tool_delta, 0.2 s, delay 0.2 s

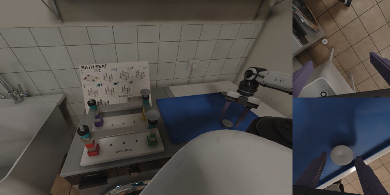R 446 474 415, -12 98 -17, 81 0 -59, 64. L -404 235 -28, 0 100 0, -27 0 -96, 128. Base. Head -46 37. Camera 521, 0 60 80, 100 0 0

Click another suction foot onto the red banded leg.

R504500516500500500495 L500500500 B500500500
